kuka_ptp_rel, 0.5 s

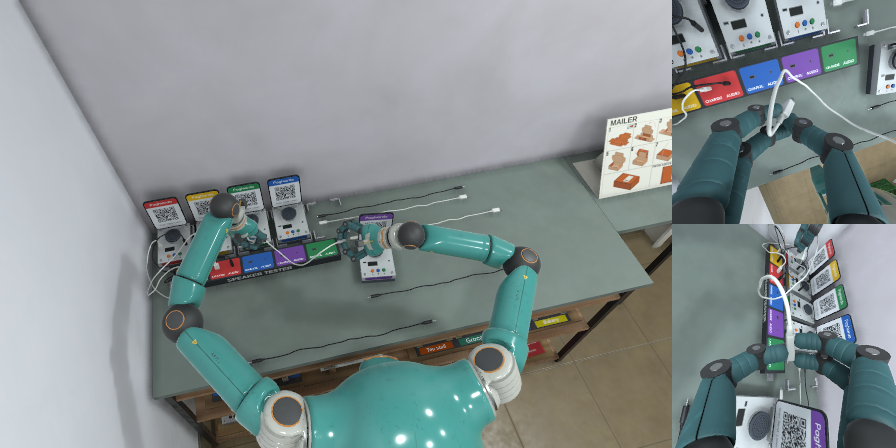R joints 87 61 -54 114 -106 45 -121, 545 -2 245, 44 70 -56, 77 2 64, 4, tips 0 -4 128, 12 17 130, -12 17 130. L joints 98 63 -56 74 -85 93 -73, 612 245 234, 14 -20 -97, -31 -94 15, 0, tips 0 6 145, 12 -10 146, -12 3 142. Torso joints 439. Base. Camera -210 173 1388, 58 -12 -80, -22 -97 -1

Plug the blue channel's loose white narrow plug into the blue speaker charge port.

R: PTP_REL {A1 0.67, A2 -8.03, A3 -2.82, A4 -6.63, A5 -5.22, A6 -0.62, A7 0.71}
R: GRIP(0.0)
L: PTP_REL {A1 2.33, A2 -7.84, A3 -8.37, A4 -8.25, A5 -10.91, A6 1.58, A7 -15.34}
